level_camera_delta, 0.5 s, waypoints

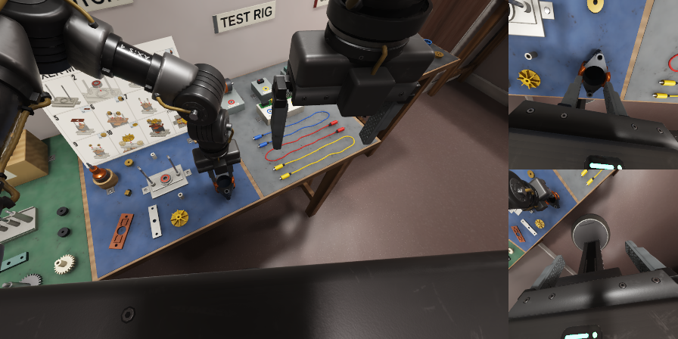R 90 218 186, 0 100 0, 100 0 7, 110. L -95 543 316, 0 100 0, 95 0 31, 40. Base. Camera 622, 0 85 53, 100 0 0

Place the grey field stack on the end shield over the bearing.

R499500500 L502502499500500500540 B500500500
